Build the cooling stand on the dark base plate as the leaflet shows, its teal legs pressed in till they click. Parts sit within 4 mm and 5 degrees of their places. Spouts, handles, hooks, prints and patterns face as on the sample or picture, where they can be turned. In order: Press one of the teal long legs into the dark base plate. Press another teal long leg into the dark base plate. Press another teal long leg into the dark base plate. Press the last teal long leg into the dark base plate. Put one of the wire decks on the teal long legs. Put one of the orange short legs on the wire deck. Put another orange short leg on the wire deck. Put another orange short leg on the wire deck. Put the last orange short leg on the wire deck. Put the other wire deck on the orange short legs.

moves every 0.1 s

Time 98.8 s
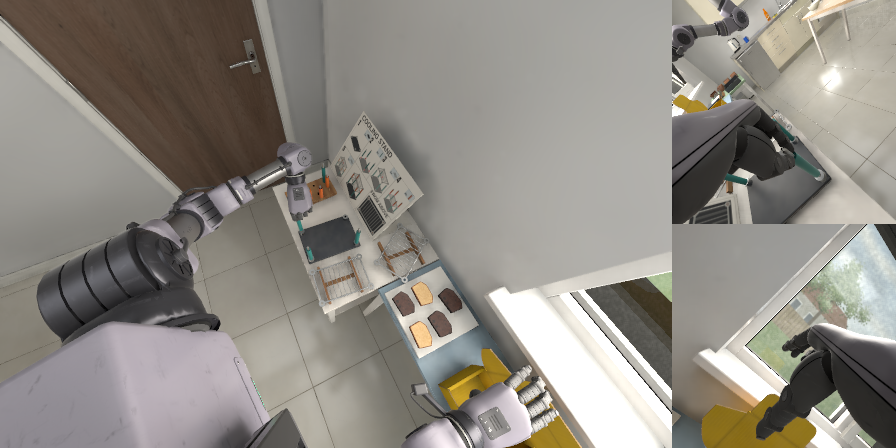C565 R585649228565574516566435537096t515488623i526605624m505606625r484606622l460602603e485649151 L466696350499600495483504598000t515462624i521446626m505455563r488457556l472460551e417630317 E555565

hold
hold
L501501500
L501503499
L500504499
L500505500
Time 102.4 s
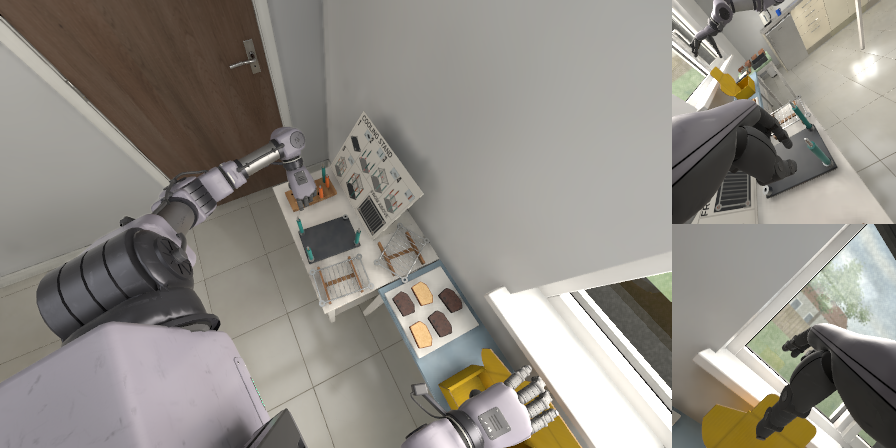C565 R585649228565574516566435537096t515488623i526605624m505606625r484606622l460602603e485649151 L470689360499600495453504588007t515469624i522437626m505456571r489459562l473461556e415623323 E555565

L506502520501482500500l500501503
L506502520501482500500l500501502
L506502520501482500500
L507501520501481501500
L507501520501481501500
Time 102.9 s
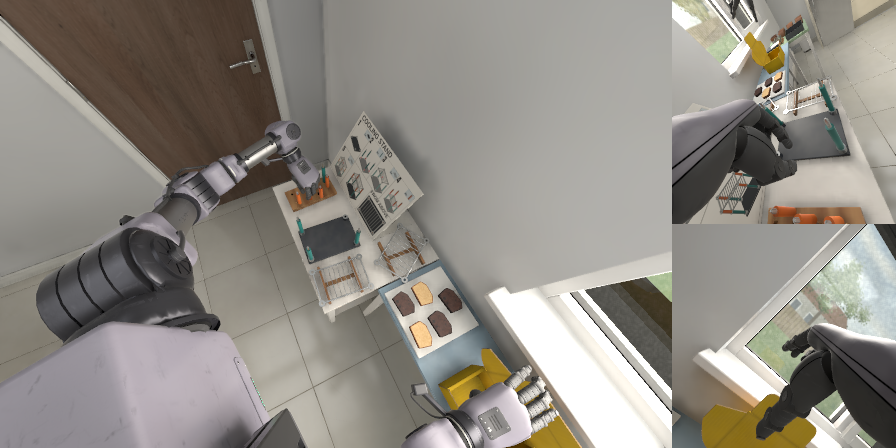C565 R585649228565574516566435537096t515488623i526605624m505606625r484606622l460602603e485649151 L473689371500600496426502567007t515469624i522437626m505457574r489460566l473462559e417622325 E555565

L507502521501482500500
L506502520501482500500
L506502520501481500500
L506502520501481500500
L507502520501482500500
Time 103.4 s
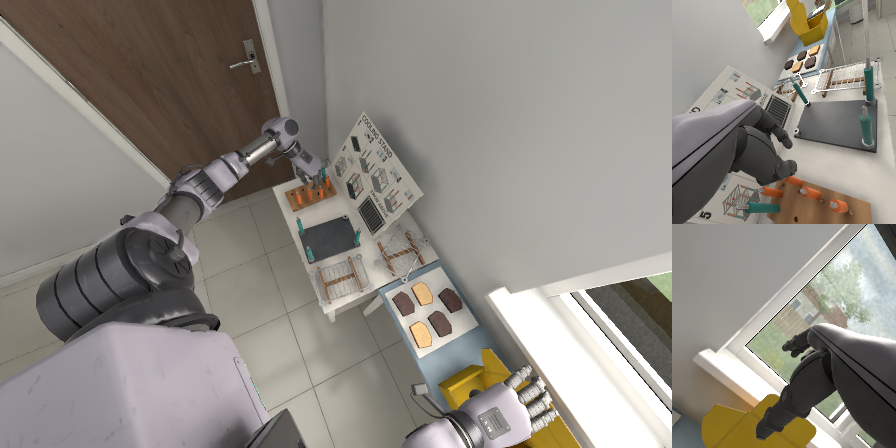C565 R585649228565574516566435537096t515488623i526605624m505606625r484606622l460602603e485649151 L477690382500600497408501538007t515469624i522437626m505457574r489460566l473462559e419622326 E555565

L507502521501482500500
L507502521501481500500
L507502520501481500500
L507502519501482501500
L507502520501482501500
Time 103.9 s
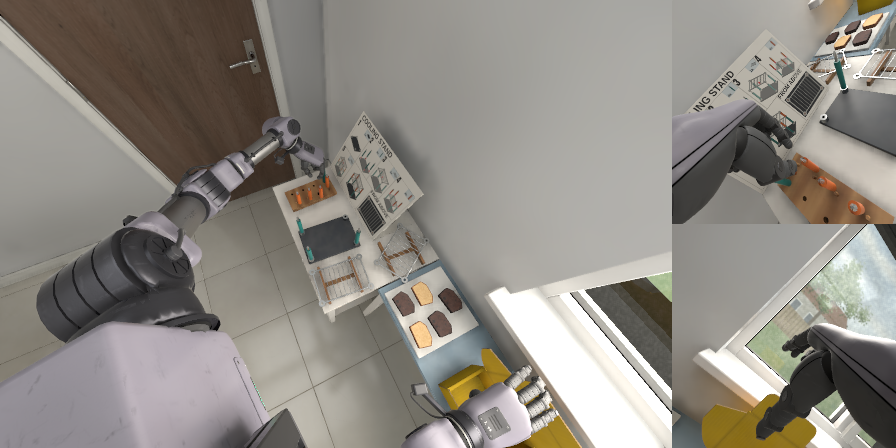C565 R585649228565574516566435537096t515488623i526605624m505606625r484606622l460602603e485649151 L480691392500600498400500504007t515469624i522437626m505457574r489460566l473462559e423623327 E555565

L507501520501482500500
L506502520501481500500
L507502520501481500500
L507502521501482500500
L507502521501482501500
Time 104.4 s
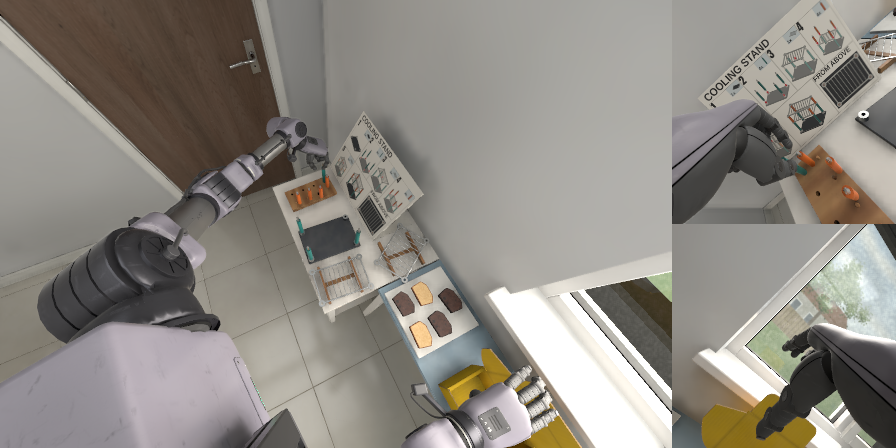C565 R585649228565574516566435537096t515488623i526605624m505606625r484606622l460602603e485649151 L484692403501600499404500470007t515469624i522437626m505457574r489460566l473462559e430624327 E555565

L507502520501482501500
L506502518501483500500
L505501515501485500500
L503501511501489501500
L502501506
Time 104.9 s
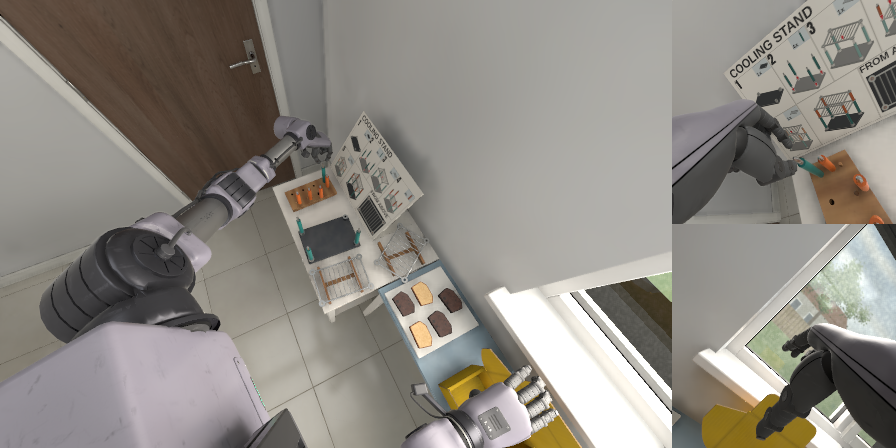C565 R585649228565574516566435537096t515488623i526605624m505606625r484606622l460602603e485649151 L487693412500600500417500445007t515469624i522437626m505457574r489460566l473462559e438626327 E555565

hold
L500500501500500500500
hold
hold
L500510499
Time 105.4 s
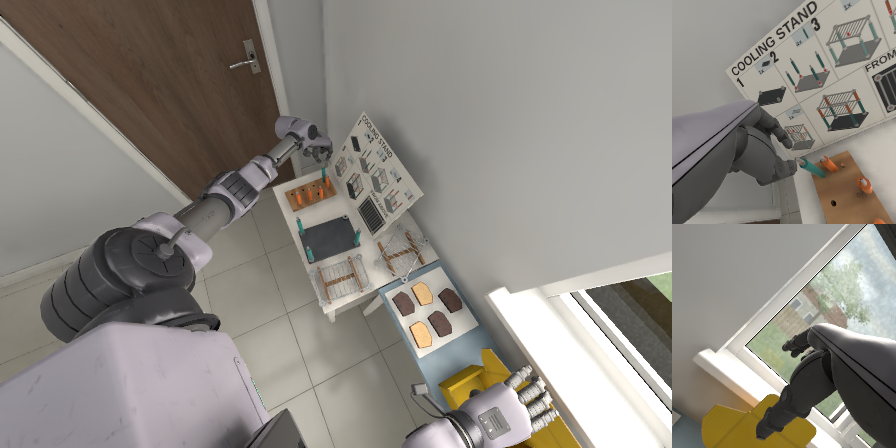C565 R585649228565574516566435537096t515488623i526605624m505606625r484606622l460602603e485649151 L487693413500600500417500444007t515469624i522437626m505457574r489460566l473462559e439625327 E555565

L500519499
L500522499
L500519500
L500511500
hold
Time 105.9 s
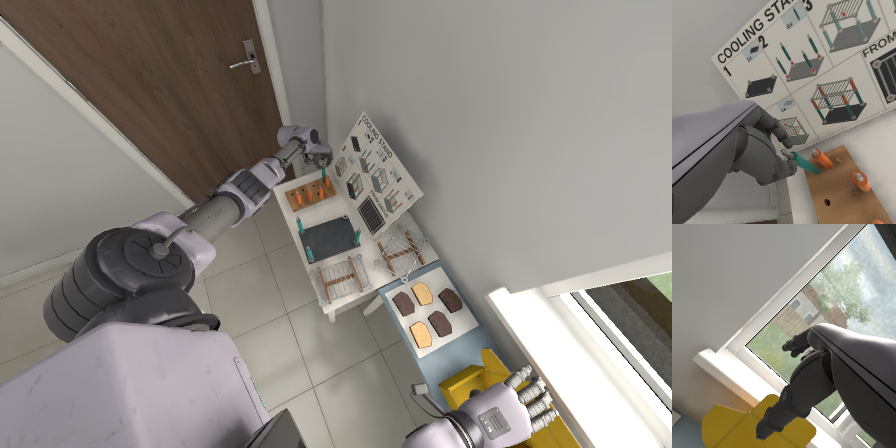C565 R585649228565574516566435537096t515488623i526605624m505606625r484606622l460602603e485649151 L487702413500600499417500444007t515469624i522437626m505457574r489460566l473462559e446625328 E555565

hold
hold
hold
L499501500t500496500i499505500
L498502500t500495500i499506500
L499502501t500495500i499507500
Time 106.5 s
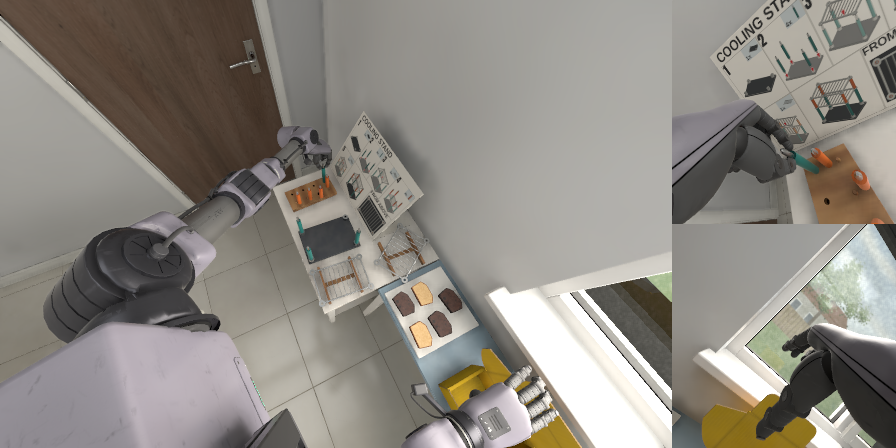C565 R585649228565574516566435537096t515488623i526605624m505606625r484606622l460602603e485649151 L487703413500600500417500444001t515466625i521442626m505457574r489460566l473462559e447624328 E555565

Lt500495500i499507500
Lt501496499i500505498
Lt501492497i499508496m500500498r500500498l500500498
Lt501493497m500500497r500500497
Lt501490497i499510497m500500497l500500497
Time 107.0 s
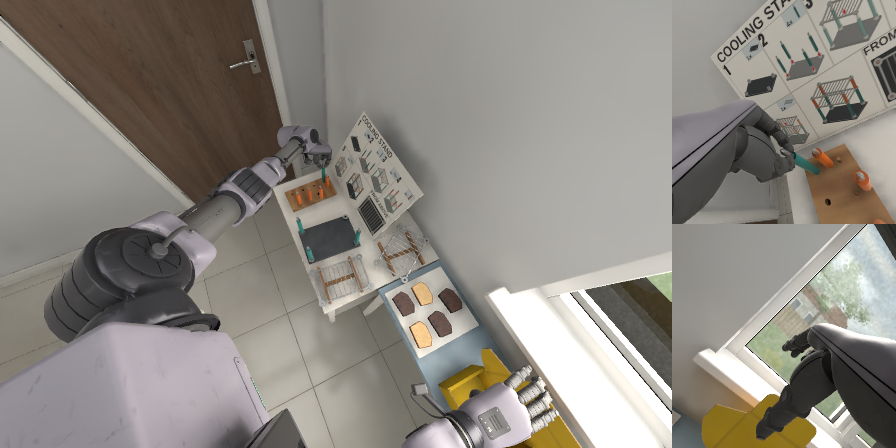C565 R585649228565574516566435537096t515488623i526605624m505606625r484606622l460602603e485649151 L487703413500600500417500444000t514464624i521446625m505457571r489460563l473462558e447624329 E555565

Lt501489497i499510497m500500497r500500497
L500499499t502488497i499511496m500500497r500500497l500500498
L499490499t502487496i499511495m500500497l500500498
L499478500t503486496i499512495m500500497r500499497l500500498
L500464501
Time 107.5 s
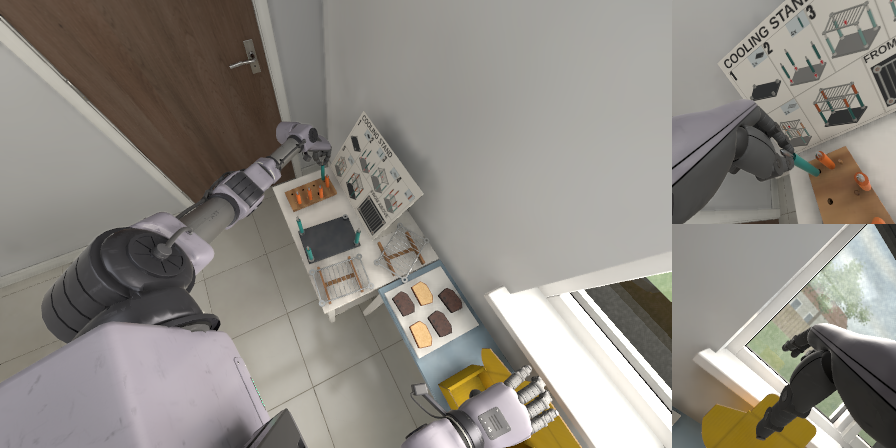C565 R585649228565575516566435537096t515488623i526605624m505606625r484606622l460602603e485649151 L487696413500600500417500444000t513463624i521447625m505457567r488459559l473462554e442625328 E555565

L500455500t504486496i499513495m500500497r500499497l500499498
L501451498
L503453494
L509464483500502499500t505487495m500499498r500499499l500499498
L515478470500504499500
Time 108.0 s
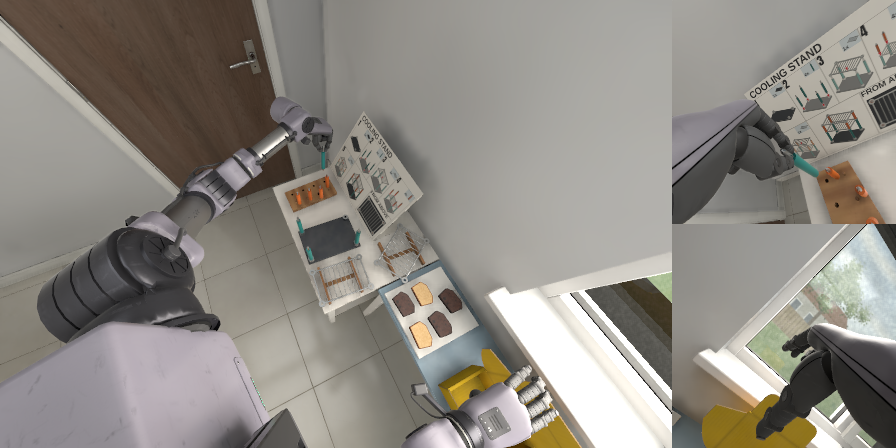C565 R585649228565575516566435537096t515488623i526605624m505606625r484606622l460602603e485649151 L489674408500600501416500445000t513463624i521447626m505456563r488458556l473461552e426623327 E555565

L519498462499504499500
L520514460499504498500
L521522459499505498500
L520524460500505498500
L519524462500504498500
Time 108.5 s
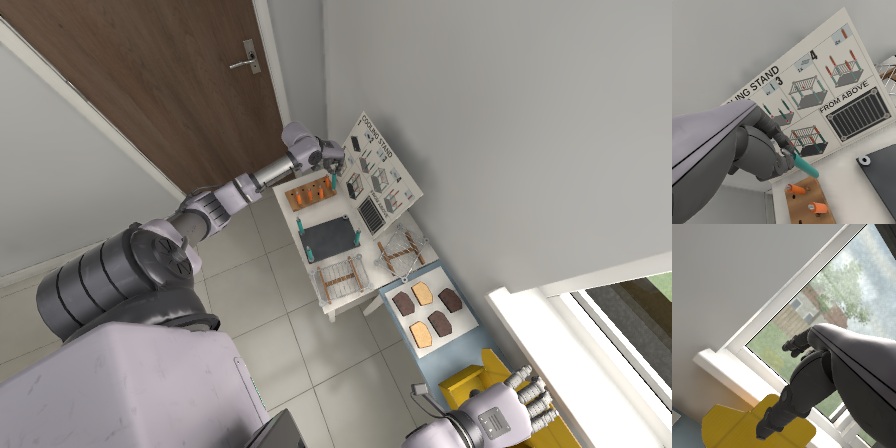C565 R585649228565574516566435537096t515488623i526605624m505606625r484606622l460602603e485649151 L500682387503600500412503452000t514463624i521447626m505456563r488457556l472461551e421631318 E555565

L519525461500504499500
L519523462500504499500
L519522464499504498500
L514518472499504499500
L510513480500503499500
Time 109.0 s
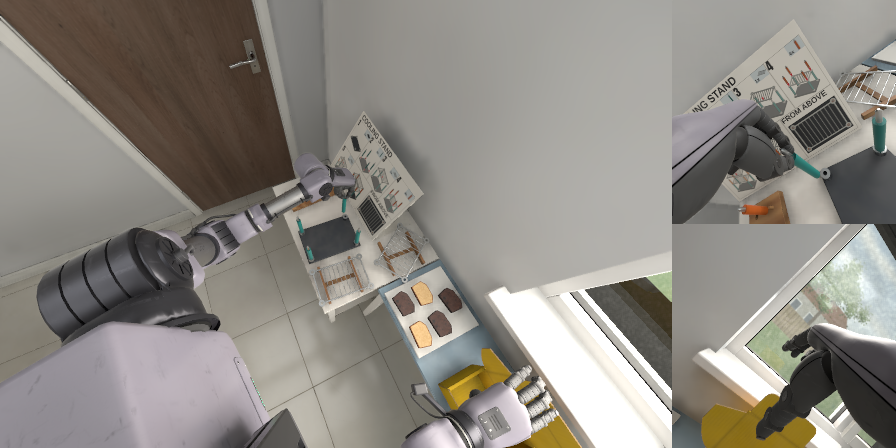C565 R585649228565574516566435537096t515488623i526605624m505606625r484606622l460602603e485649151 L509693369505600499409504458000t514463624i521447626m505456563r488457556l472461551e426642304 E555565

L505506490
L502502496
hold
hold
L500503500t506487496i499514494m500499500l500499500
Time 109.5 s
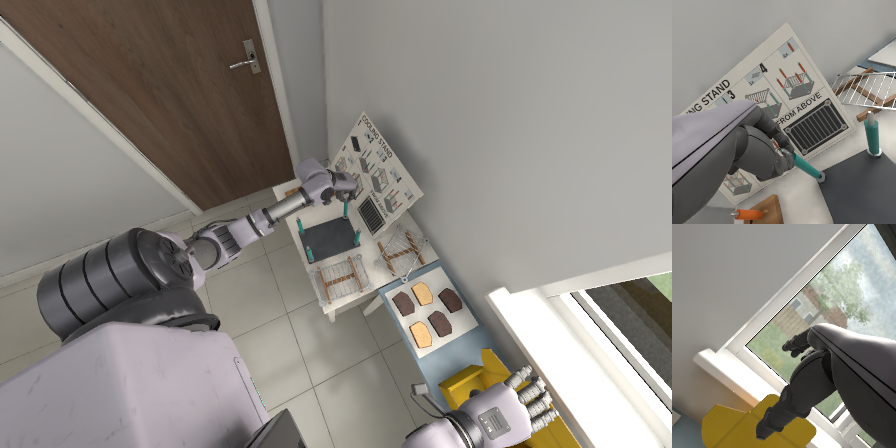C565 R585649228565574516566435537096t515488623i526605624m505606625r484606622l460602603e485649151 L510694367505600500409505459000t514463624i521447626m505456563r488457556l472461551e427643302 E555565

L501506501
L501505501
hold
hold
hold
L500500501
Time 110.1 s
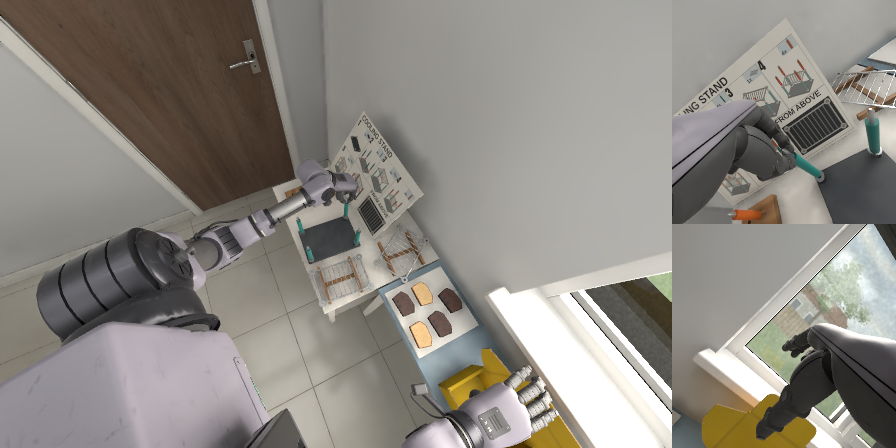C565 R585649228565574516566435537096t515488623i526605624m505606625r484606622l460602603e485649151 L510696367505600499409505459000t515464624i521447626m505455563r488457556l472460551e428644301 E555565

L500501501
L500502501
L500503500
L500504500
L500504500t503486496
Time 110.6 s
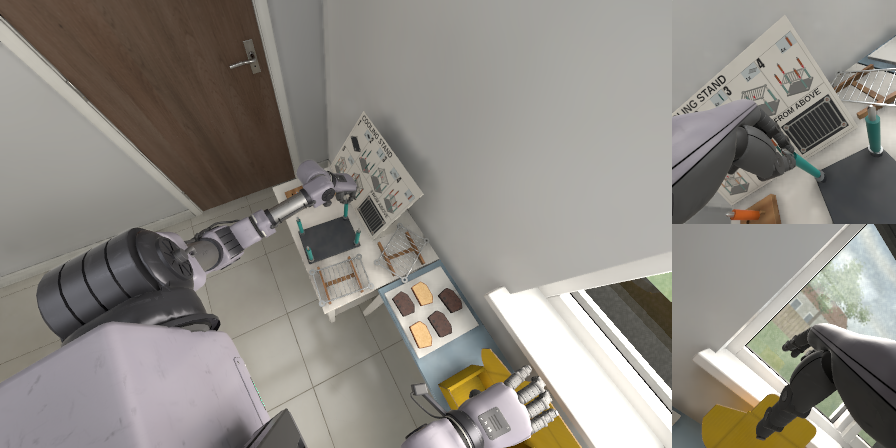C565 R585649228565574516566435537096t515488623i526605624m505606625r484606622l460602603e485649151 L510698367505600499409505459000t515464624i521447626m505455563r488457556l472460551e428644301 E555565

L500504500
L500504500
hold
L500501500
hold
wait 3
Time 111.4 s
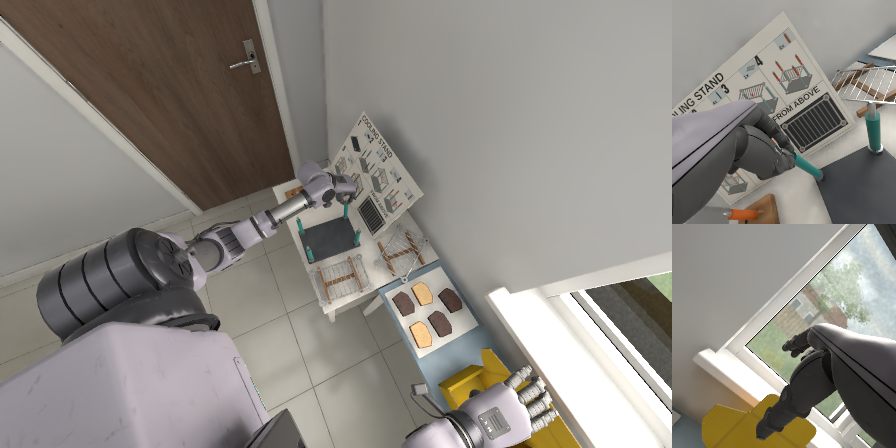C565 R585649228565574516566435537096t515488623i526605624m505606625r484606622l460602603e485649151 L510699367505600499409505459000t515463625i521447626m505455563r488457556l472460551e429644301 E555565

L500504500
L499508499
L498512497
L496514495
L495515494
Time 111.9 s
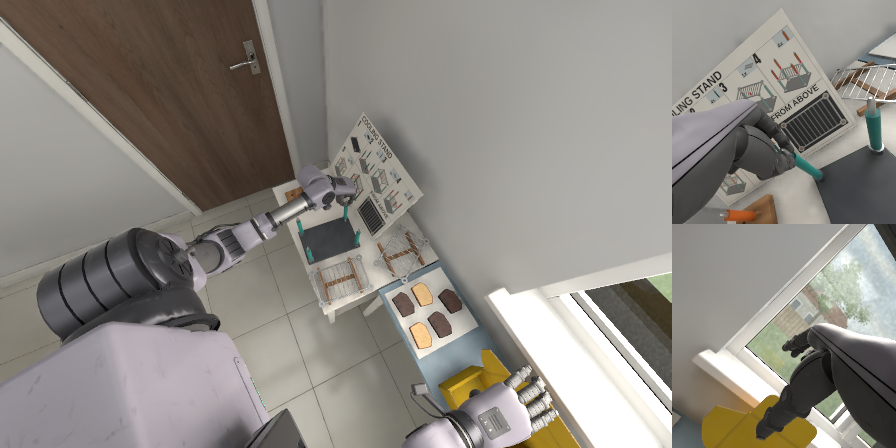C564 R585649229565574516566435537096t515488623i526605624m505606625r484606622l460602603e485649151 L510701367506600500409506459000t514463625i521447626m505455563r488457556l472460551e429645300 E555565

L495513495t502486495i499513494
L497507498499500502500
L499501500
L500500500
hold
hold
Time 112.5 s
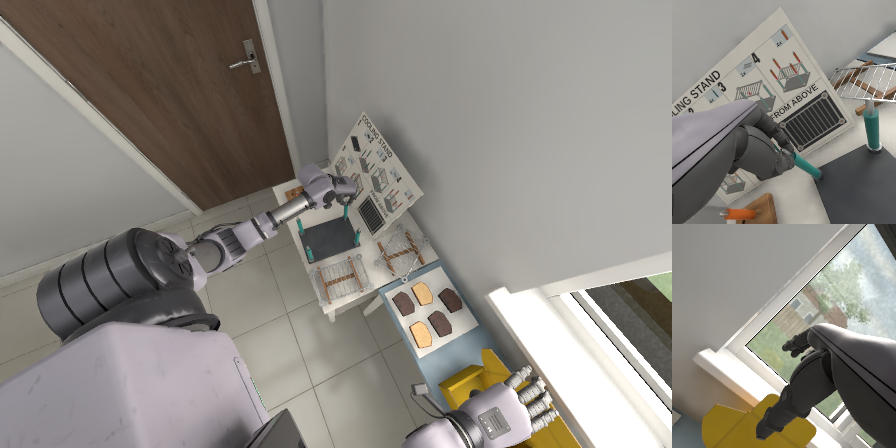C565 R585649228565574516566435537096t515488623i526605624m505606625r484606622l460602603e485649151 L510700367505600499409504459000t514463624i521447625m505455563r488457556l472460551e430645300 E555565

hold
Lt501493498i499507497
L500499501t500501500i500501500
Li500499500
L500496500
L499486499t500501500i500499500
L499477496
L497477482t500504500i500495500m500500501
